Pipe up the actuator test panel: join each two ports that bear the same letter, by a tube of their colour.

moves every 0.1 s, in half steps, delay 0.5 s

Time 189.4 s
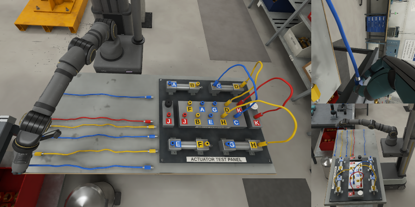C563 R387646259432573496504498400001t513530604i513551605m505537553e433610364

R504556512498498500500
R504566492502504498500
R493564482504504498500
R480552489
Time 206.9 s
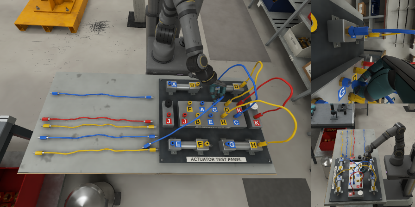C563 R580641329519577438596500528002t511529604i514549605m505538553e524566413

R496506496
R496510496
R494514496
R494518496t505526487
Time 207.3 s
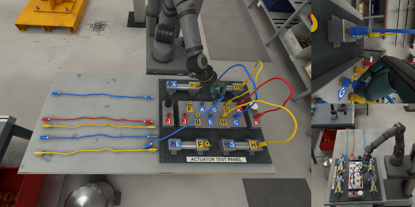C563 R580641329519577438596500528002t511529604i514549605m505538553e524566413

hold
hold
hold
hold
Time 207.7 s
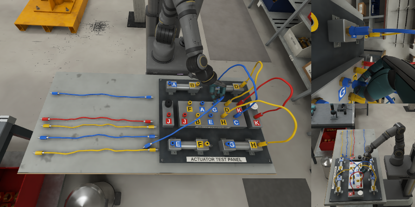C563 R580642329519576438596500529002t511529604i514549605m505538553e524566412

Rt506525488
hold
hold
R496514496
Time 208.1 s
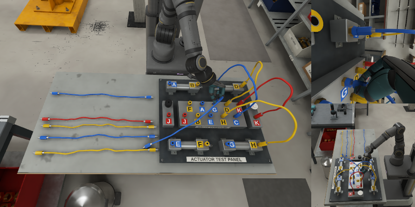C563 R580643329519576438596500529001t511530604i513550605m505538553e524566412

Rt504518493i503480492
R496506496t501506498i501494498
R498498496t500499500i499500500
R498490498t501498500i498501499
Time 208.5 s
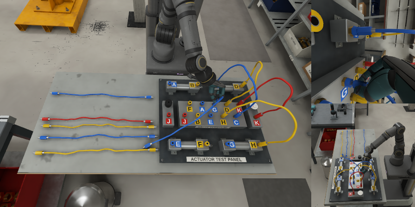C563 R580643329519576438596500529001t511530604i513550605m505538553e524566412

R498482502t501498500i499501499
R498476506t500498500i499502500
R496474508t500496500i499504500m500500502
R498478504t501496500m500498503
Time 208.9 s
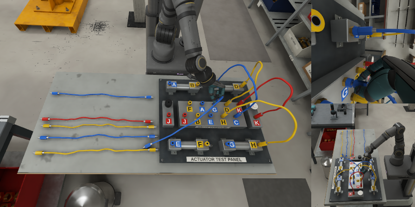C563 R580643329519576438596500529002t510530603i515551606m505538553e524566412

R500484498i500502500m500499506
R500490494t501499501m500500503
R500496496m500500502
Rm500500502
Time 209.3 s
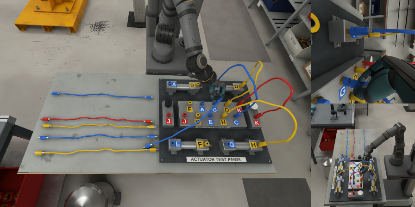C563 R580640330518577438596500528007t511526604i513553605m505538553e524566415

hold
Rm500500502
Rm500500502
hold
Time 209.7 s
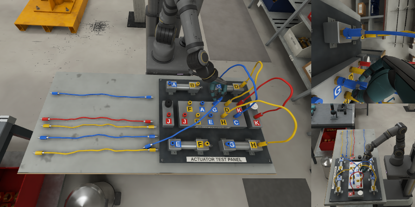C563 R580637330518577438596500528011t512523604i513556606m505537557e524566416

R500498496m500500502
R500496494t501502500i500499500m500500502
R500496492t501506500i500495500
Rt500506500i500494500
Rt500506500i500494500
Rt500505500i501494500
Rt500506500i501494500
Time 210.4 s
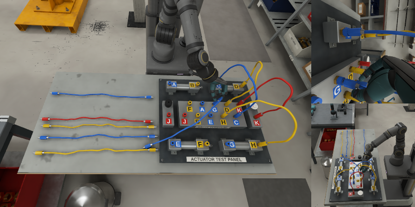C563 R580637329518577438596500528011t512523605i513556606m506537561e524566415

Rt500500499i501494500
Rt501508497i501492497
Rt502518494i503482493m500500498
Rt503527489i505476488m500500497
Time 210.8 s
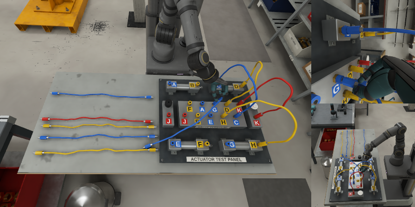C563 R580637329518577438596500528001t513529605i513550606m506537562e524566415

Rt503527488i505475487
R498502500m500500497
R498506500
R498510500m500500497
